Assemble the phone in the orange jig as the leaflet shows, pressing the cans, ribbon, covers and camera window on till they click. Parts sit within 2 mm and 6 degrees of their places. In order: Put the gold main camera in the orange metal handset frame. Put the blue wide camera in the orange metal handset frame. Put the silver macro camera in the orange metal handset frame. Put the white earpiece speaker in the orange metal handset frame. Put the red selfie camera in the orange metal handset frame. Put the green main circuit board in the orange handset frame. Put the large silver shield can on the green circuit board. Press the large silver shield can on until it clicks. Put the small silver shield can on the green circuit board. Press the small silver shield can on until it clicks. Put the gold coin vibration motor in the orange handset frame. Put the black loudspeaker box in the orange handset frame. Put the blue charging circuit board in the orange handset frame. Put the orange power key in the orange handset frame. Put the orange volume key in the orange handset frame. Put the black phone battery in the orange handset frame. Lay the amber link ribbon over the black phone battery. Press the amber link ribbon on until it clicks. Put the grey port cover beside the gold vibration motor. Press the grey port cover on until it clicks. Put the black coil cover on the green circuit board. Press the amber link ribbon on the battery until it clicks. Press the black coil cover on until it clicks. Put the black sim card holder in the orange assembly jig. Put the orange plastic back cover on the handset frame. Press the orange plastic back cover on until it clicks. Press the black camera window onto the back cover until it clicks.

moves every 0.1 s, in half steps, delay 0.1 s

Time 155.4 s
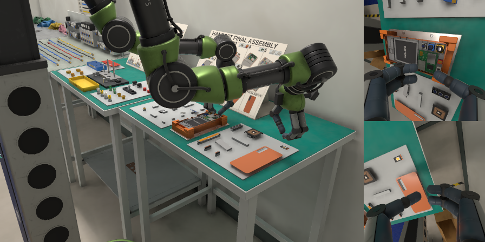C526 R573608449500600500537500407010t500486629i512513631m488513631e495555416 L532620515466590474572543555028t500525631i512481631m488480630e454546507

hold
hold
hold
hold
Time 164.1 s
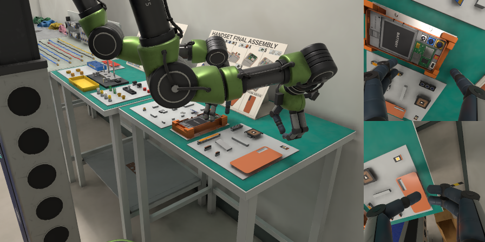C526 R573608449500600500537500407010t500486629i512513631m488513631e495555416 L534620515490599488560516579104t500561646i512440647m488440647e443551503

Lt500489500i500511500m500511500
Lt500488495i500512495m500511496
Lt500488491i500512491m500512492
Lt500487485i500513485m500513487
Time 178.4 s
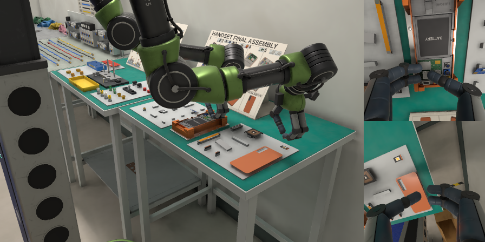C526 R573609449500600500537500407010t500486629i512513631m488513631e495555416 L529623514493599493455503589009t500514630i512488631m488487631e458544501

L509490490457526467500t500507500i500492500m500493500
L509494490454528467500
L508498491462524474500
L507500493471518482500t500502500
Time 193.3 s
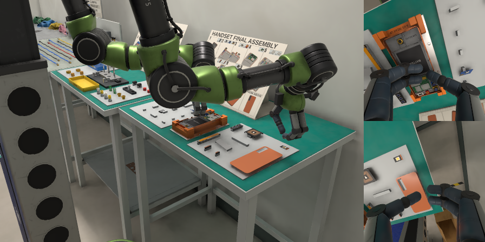C526 R573608449500600500537500407010t500486629i512513631m488513631e495555416 L515620516500600500480500598006t500512630i512488631m488489630e432555500

hold
L496498502t500508499i500493500m500492500
L490498505499498499500
L481498510497494500500t500507500i500493500m500493500
L467500516496490499500t500511500i500489500m500489500
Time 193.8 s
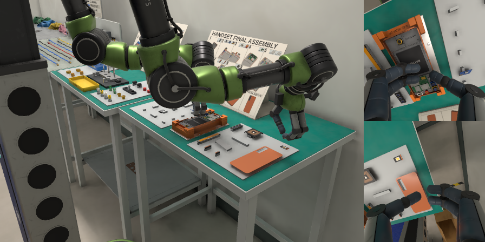C526 R573609449500600500537500407010t500486629i512513631m488513631e495555416 L514620516500600500479500598018t500519629i512483630m488483630e432555500

L459500522494488497500t500507500i500493500m500492500
L452500527493488496500t500513502i500487502m500486502
L451498528491488498500t500505500i500495500m500494500
L449498527491486498500t500511507i500488507m500489507
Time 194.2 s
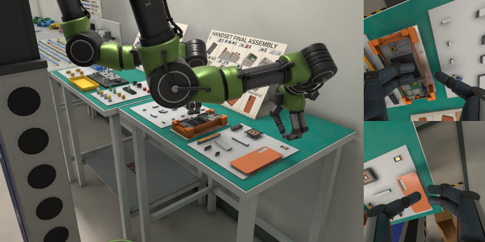C526 R573608449500600500537500407010t500486629i512513631m488513631e495555416 L508620520502600496473504596040t500530630i512472632m488472631e426556501

L448498528493486499500t500505502i500495502m500495502
L451500528493486499500t500511512i500488512m500488512
L449500527493486499500i500492509m500492509
L451500528493486496500t500513510i500490509m500490509
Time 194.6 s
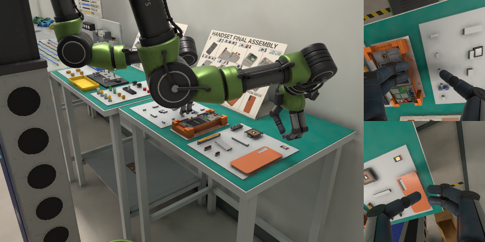C526 R573608449500600500537500407010t500486629i512513631m488513631e495555416 L500620524503600492466508594056t500537636i512464637m488464637e419557502

L449502527493486496500t500505505m500496505
L450506525493488496500t500511502i500489502m500490502
L459508522494490497500t500504500i500494501m500495501
L467512516496492499500t500511500i500488501m500488500
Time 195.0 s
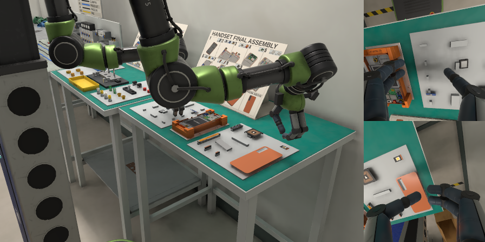C526 R573608449500600500537500407010t500486629i512513631m488513631e495555416 L492620528506599488459513590079t500549645i512453646m488453646e412558502

L481510510499494499500t500515500i500483500m500483500
L489506503t500521501i500483501m500482501
hold
Lt500509500i500491500m500491500
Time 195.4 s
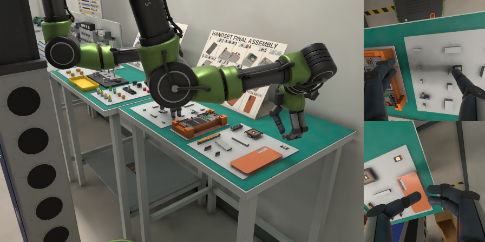C526 R573608449500600500537500407010t500486629i512513631m488513631e495555416 L488622530507599486456515588121t500570646i512432647m488432647e409558501

Lt500503499
hold
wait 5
L496504502
L494510500
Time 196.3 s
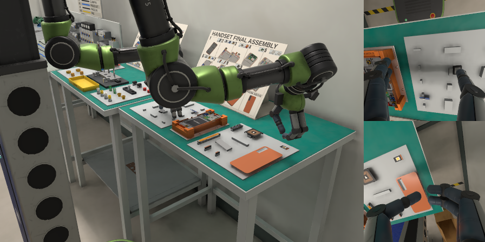C526 R573608449500600500537500407010t500486629i512513631m488513631e495555416 L488622530507599486456515588126t500575645i512426647m488426647e409558501

L494512500
L496510499
L499506499
L499504499
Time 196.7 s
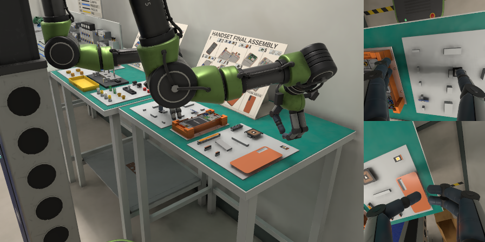C526 R573608449500600500537500407010t500486629i512513631m488513631e495555416 L488624531507599486456515588126t500575645i512426647m488426647e409558501

hold
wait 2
L496500499
L493500499t500499501
L487500496
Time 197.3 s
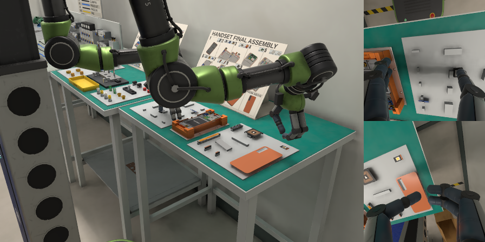C526 R573608449500600500537500407010t500486629i512513631m488513631e495555416 L488624530507599487456515588126t500576645i512426647m488426647e409558501

L483500495
L480500493
L478500491
L481500494t500499500
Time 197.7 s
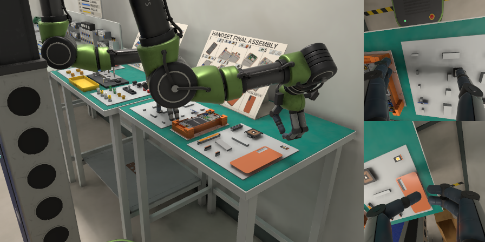C526 R573608449500600500537500407010t500486629i512513631m488513631e495555416 L485624530507599487456515588126t500575646i512426647m488426647e406558500

L486500495
hold
hold
L497496500
